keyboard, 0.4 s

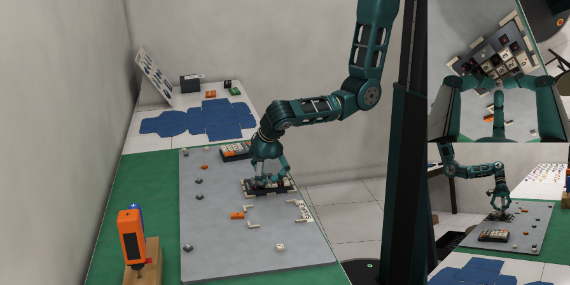R 104 619 1108, 0 100 0, 52 0 -85, 17, tips 0 -16 136, 14 8 137, -15 9 136. Base. Camera 663, -4 39 92, 100 9 0

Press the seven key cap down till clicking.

> a1 f4 x12 thumb 0 4 0 index -3 -2 0 middle 3 -2 0
